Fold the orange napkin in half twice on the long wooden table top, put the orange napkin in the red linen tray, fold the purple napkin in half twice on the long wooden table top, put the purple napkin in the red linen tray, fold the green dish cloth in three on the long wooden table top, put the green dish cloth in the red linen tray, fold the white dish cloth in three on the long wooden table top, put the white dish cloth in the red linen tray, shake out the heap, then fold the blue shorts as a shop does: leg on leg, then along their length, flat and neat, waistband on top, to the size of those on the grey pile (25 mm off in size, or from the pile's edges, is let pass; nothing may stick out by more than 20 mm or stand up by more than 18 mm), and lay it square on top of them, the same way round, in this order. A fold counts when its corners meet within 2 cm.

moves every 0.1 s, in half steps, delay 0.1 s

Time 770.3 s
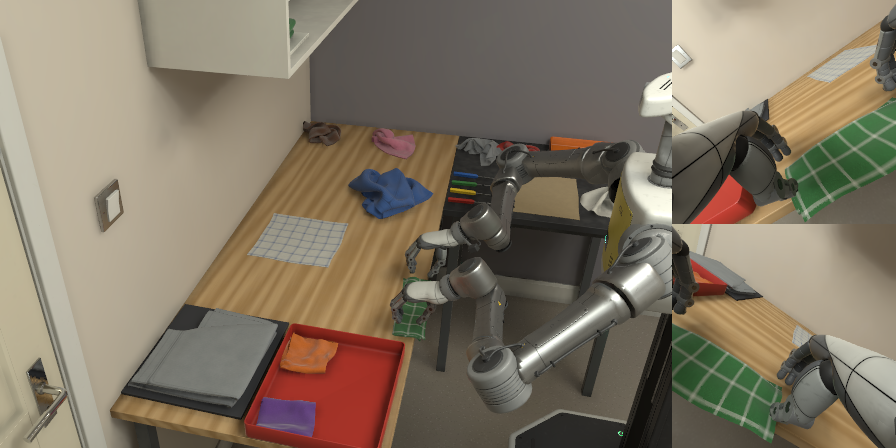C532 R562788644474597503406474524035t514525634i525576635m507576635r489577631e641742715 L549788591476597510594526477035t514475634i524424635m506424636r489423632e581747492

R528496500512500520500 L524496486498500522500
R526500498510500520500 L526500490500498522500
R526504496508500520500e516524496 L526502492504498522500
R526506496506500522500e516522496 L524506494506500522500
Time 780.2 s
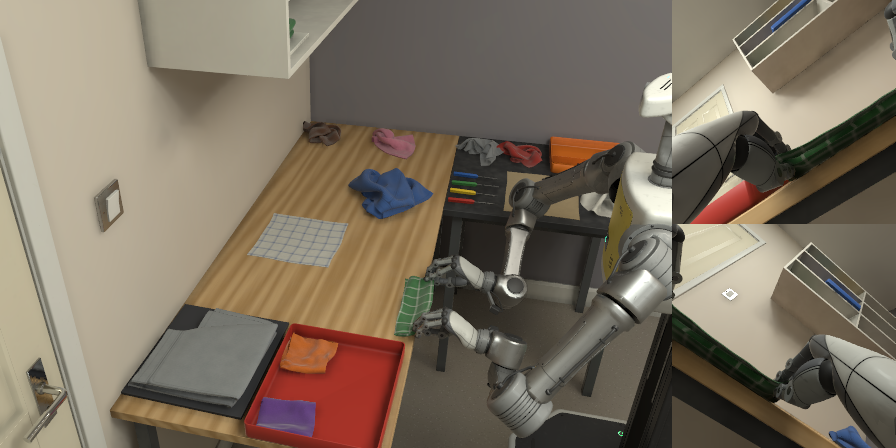C532 R568795644414546522455411511000t518547634i527558637m505558635r489551632e651764706 L554795589414546522545589489000t518455633i522439637m506443635r489451629e594766495

R492468502494500476500t503528486 L492468502494500478500t503475488m500508496
R492470502494500476500t503528486i494477490 L490470502494500476500t503475488i500521491
R490472502494500476500t503528486e488470516 L490472502494500476500t503475488
R490474502494500476500t503528486e484468516 L490474502494500476500t503475488
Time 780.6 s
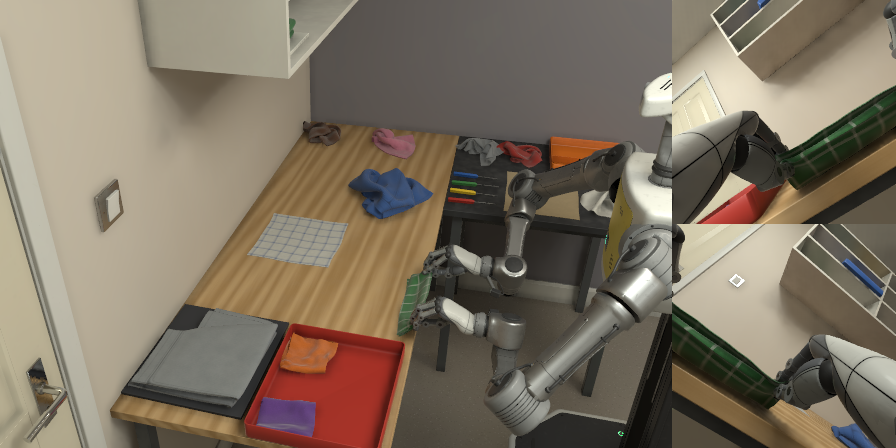C532 R566790644423561519440421515000t518547634i526559637m505558635r489551632e650758710 L552790590423561519560579485000t518455633i526441636m506443635r489451629e591761492

R490476502494500474500t503528486 L490476502494500474500t503475489i495519492
R488474504494500474500t503528486 L488474502494500474500t503475489e478470496
R486474504494500476500t503529487 L488474502494500476500t503475489e476466498
R486472502494500476500t503529487 L486472502494500476500t503475489
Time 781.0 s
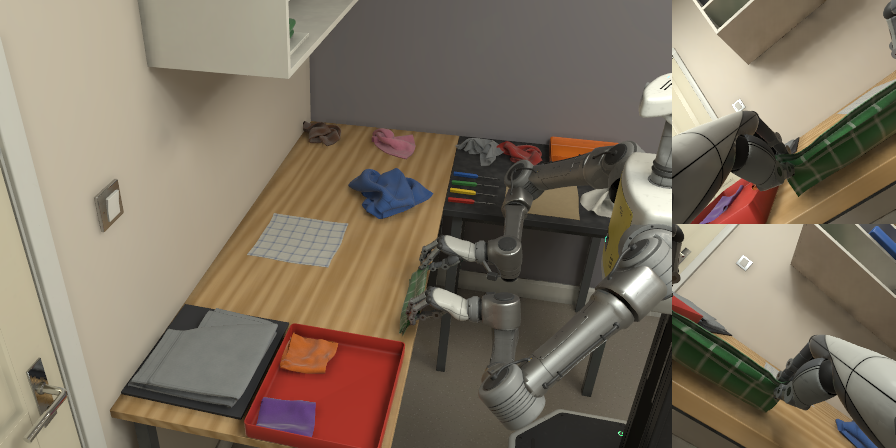C532 R563785645436576516427434519000t518547634i525559637m505558635r489551632e647751713 L550785590436575516573566482000t518455633i524441636m506443635r489451629e587755491

R486472504494500476500t503528487 L486472502494500474500t503475488
R486470504496500476500t503528486 L486472502494500476500t503475488
R486470504496500474500t503528486 L486472504494500476500t503475488m500509496
R486470504494500474500t503528486e472454506 L484470504494500476500t503475488
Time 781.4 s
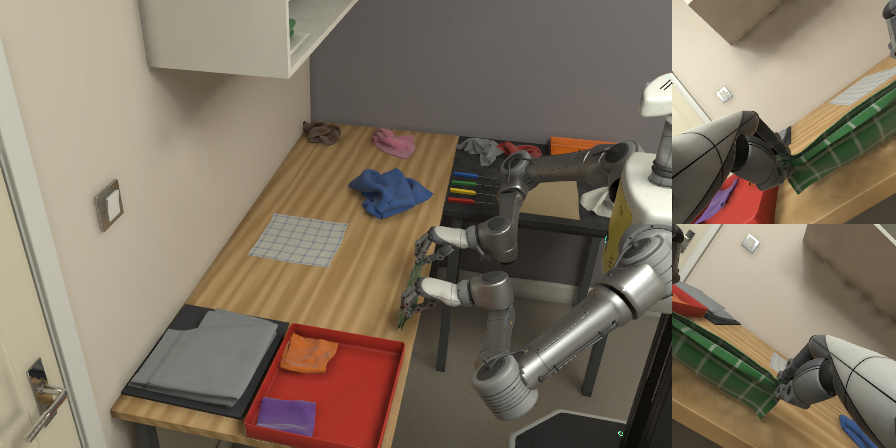C532 R560780646452587512416450521000t518547634i525560637m505558635r489551632e643744715 L547780591451587512584550479000t518455633i524441636m506443635r489451629e583749491

R484470504494500476500t503528487e472450506 L484470504494500474500t503475488e472456508
R482470504494500476500t503528487 L484468504494500474500t503475488i497520492
R482466504494500474500t503528487i495476490 L482466502494500476500t503475488
R484466504494500474500t503528486 L482466502494500476500t503475488
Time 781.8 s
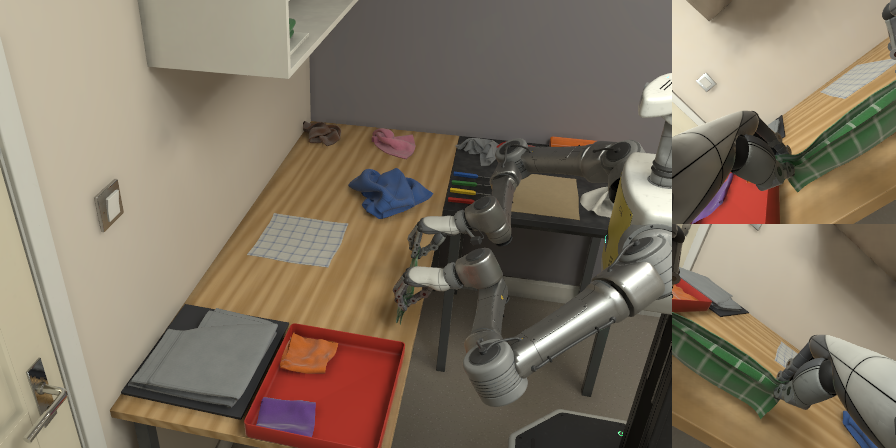C532 R557775647469595508408468523000t518547634i525560637m505558635r489551632e637734716 L543775592469595508592532477000t518455633i529444636m507442636r489451629e577740493

R482466504494500476500t503528486 L482466504494500476500t503474488
R480464504494500476500t503528486 L480464504494500476500t503474488i492515493
R482464504496500476500t503528486 L480464504494500476500t503474488
R484464504496500478500t503528487 L482464504494500478500t503474488i492516493
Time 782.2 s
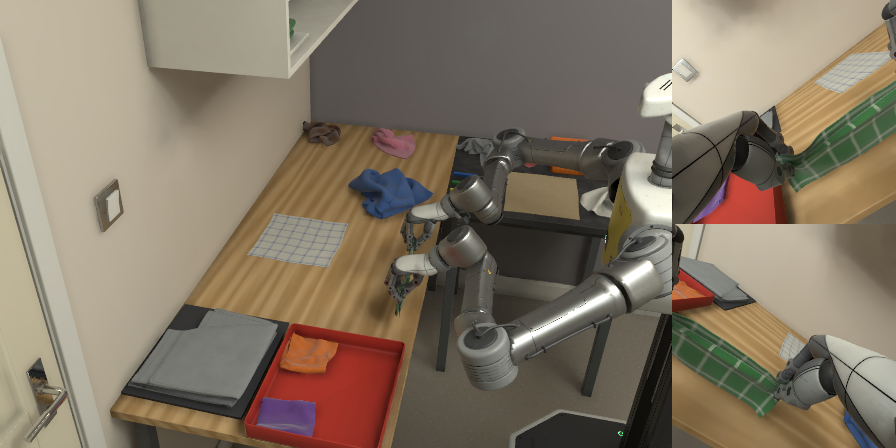C532 R554768647486599503404486524000t518547634i526559637m505558635r489551632e632724716 L540768593486599504596514476000t518455633i528443636m507442636r489451629e573731495

R486468504496500482500t503528487 L486468502496500484500t503474488
R490474504496500488500t503528486 L490474502496500488500t503474488i495518492e488470510
R494482502498500492500t503528486 L494484502498500492500t503474488i497520491e492478508
Rt503528486 L498492500t503474488
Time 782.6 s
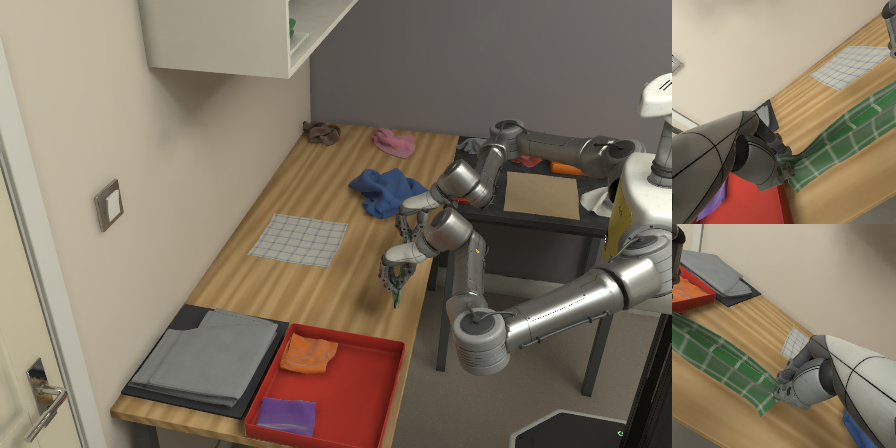C532 R551763648496600501403496524000t518547634i526559637m505558635r489551632e630718715 L537763593496600501597504475000t518455633i528443636m507442636r489451629e571725497

Rt503528487 Lt503474488i493517492
Rt503528487 L502498498t503474488i497520491
Rt503528487 Lt503474488
Rt503529486 Lt503474488
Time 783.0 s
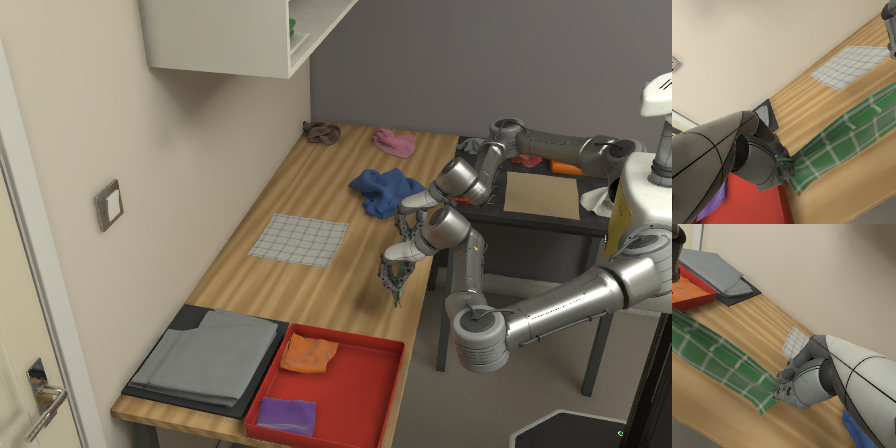C532 R551763648497600501403497524000t518547634i526559637m505558635r489551632e629718715 L537763593496600501597504475000t518455634i522440637m507444635r489451629e571725497

Rt503529486 Lt503474488
Rt503529486 Lt503474488
Rt503528486 Lt503474488
Rt503528486 Lt503474488 B500504500
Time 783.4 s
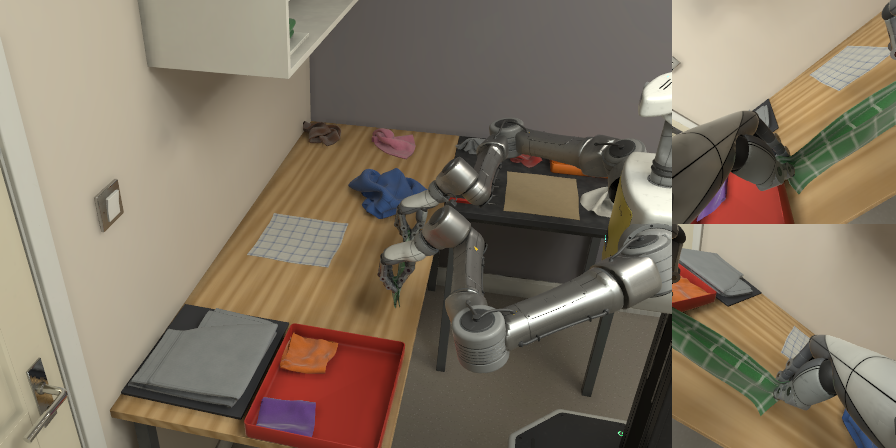C532 R551763648497600501403497524000t518547634i526559637m505558635r489551632e629718715 L537763593496600501597504475000t518455634i523441637m507444635r489451629e571725497

Rt503529486 Lt503474488 B500512500
Rt503528487 Lt503474488 B500523500
Rt503528487 Lt503474488 B500534500
Rt503528487 Lt503474488 B500543500
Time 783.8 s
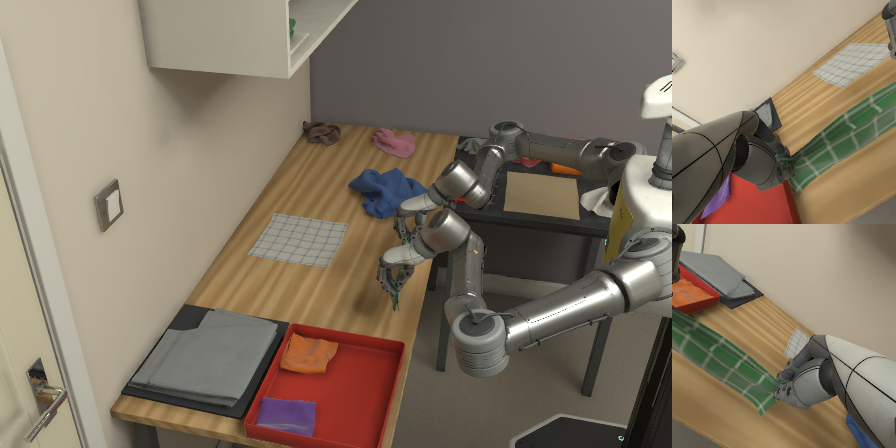C532 R549763640497600500403497524000t518547634i526559637m505558635r489551632e627718706 L535763585496600501597504475000t518455634i523441637m507444635r489451629e568725489

Rt503529486 Lt503474488 B500551500
Rt503529486 Lt503474488 B499558499
Rt503529486 Lt503474488 B499563499
Rt503529486 Lt503474488 B500567500
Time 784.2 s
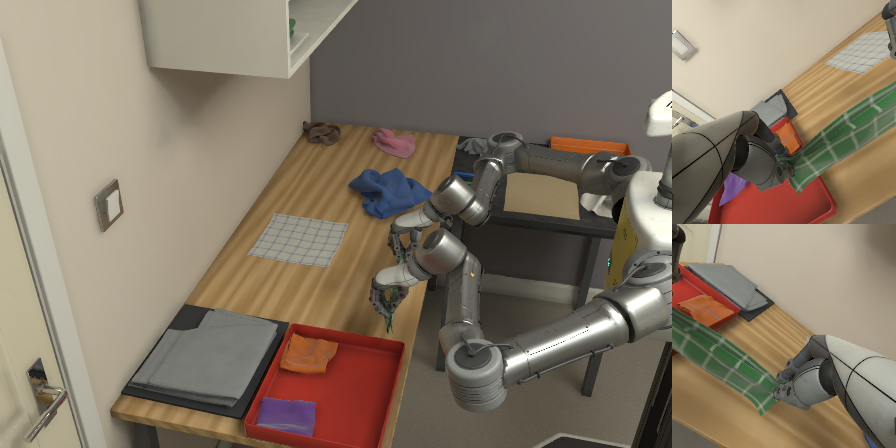C532 R543763617497600501403497524000t518547634i526559637m505558635r489551632e622718683 L529763562496600501597504475000t518455634i523441637m507444635r489451629e563725466

Rt503529486 Lt503474488 B500569500
Rt503529486 Lt503474488 B500570500
Rt503529486 Lt503474488 B500567500
Rt503529486 Lt503474488 B500564500
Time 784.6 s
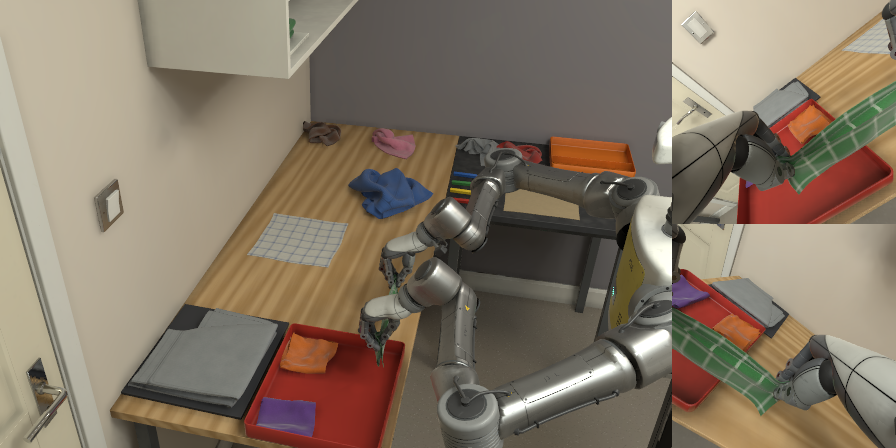C532 R536763588497600501403497524000t518547634i526559637m505558635r489551632e614718655 L522763533496600501597504475000t518455634i523441637m507444635r489451629e555725438

Rt503529486 Lt503474488 B499559500
Rt503529486 Lt503474488 B499552500
Rt503529486 Lt503474488 B500545500
Rt503529486 Lt503474488 B500536500
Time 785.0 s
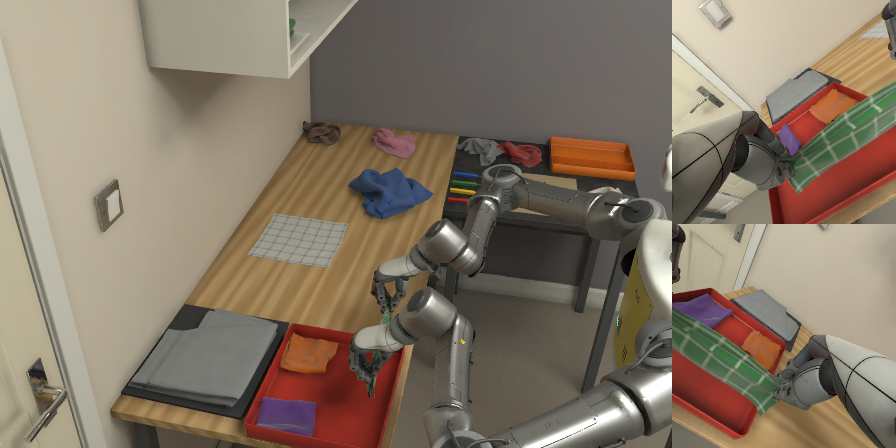C532 R530763566497600501403497524000t518547634i526559637m505558635r489551632e609718633 L516763511496600501597504475000t518455634i523441637m507444635r489451629e550725416

Rt503529486 Lt503474488 B500526500
Rt503529486 Lt503474488 B500515500
Rt503529486 Lt503474488
Rt503529486 Lt503474488
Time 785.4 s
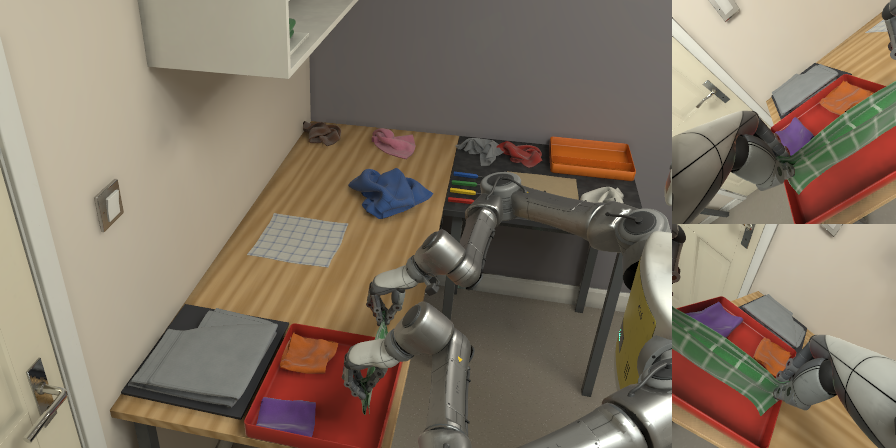C532 R528763559497600501403497524000t518547634i526559637m505558635r489551632e607718626 L514763504496600501597504475000t518455634i523441637m507444635r489451629e548725409

Rt503529486 Lt503474488
Rt503529486 Lt503474488
Rt503529486 Lt503474488
Rt503529486 Lt503474488
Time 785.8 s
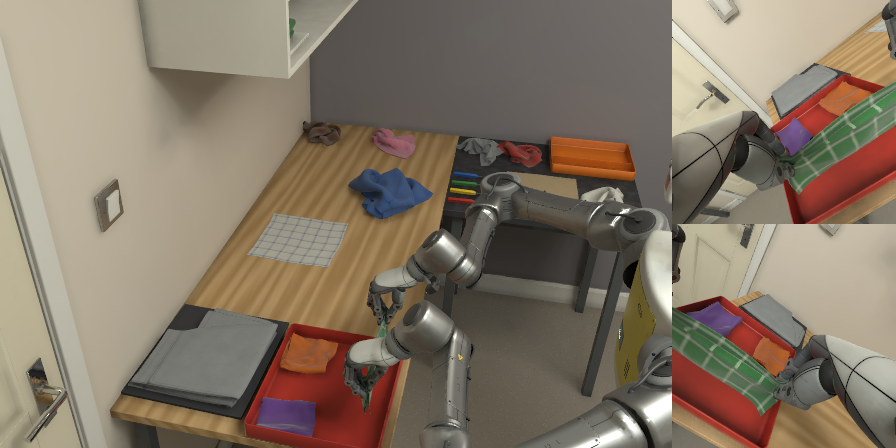C532 R528763559497600501403497524000t518547634i526559637m505558635r489551632e607718626 L515763504496600501597504475000t518455634i523441637m507444635r489451629e548725409

Rt503529486 Lt503474488
Rt503529486 Lt503474488
Rt503529486 Lt503474488
Rt503529486 Lt503474488
